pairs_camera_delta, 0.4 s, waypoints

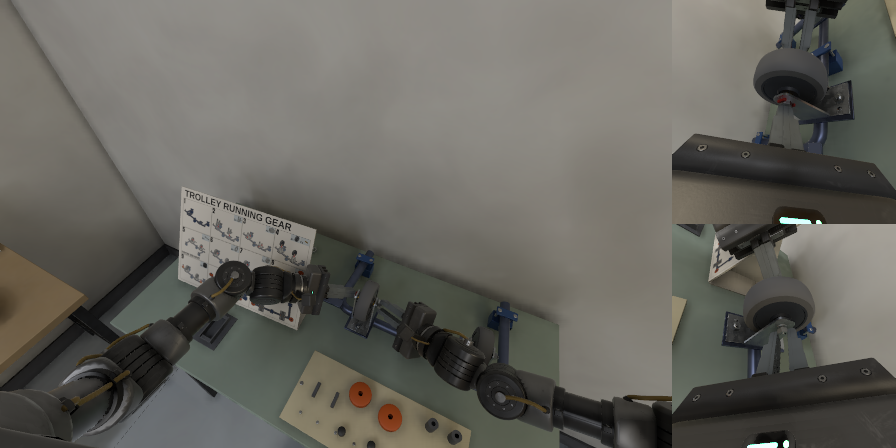R 118 203 744, -55 -28 79, 31 -94 -12, 12. L 34 172 773, 92 15 37, -26 94 24, 0. Base. Camera 817, 0 -69 -73

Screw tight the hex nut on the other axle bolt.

R: position x=-1 y=+0 z=-1 rotation rx=-41.0 ry=-14.8 rz=+13.5 grip=-12 | L: position x=+2 y=+1 z=-1 rotation rx=-0.1 ry=+0.2 rz=+0.1 | base forward=+0 left=+0 turn_left=+0.0
